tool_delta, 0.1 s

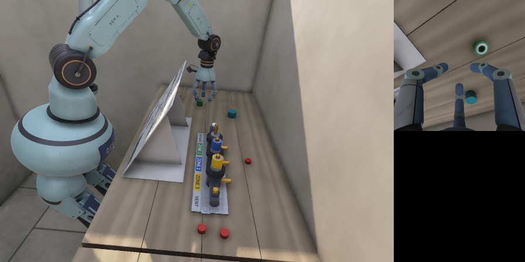R 68 445 1020, 0 100 0, 87 0 49, 49, tips 0 -33 147, 28 16 146, -28 16 146. Base. Camera 521, 4 53 85, 100 -8 0

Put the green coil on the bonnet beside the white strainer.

R541515513500501500501t500500500i500500500m500500500
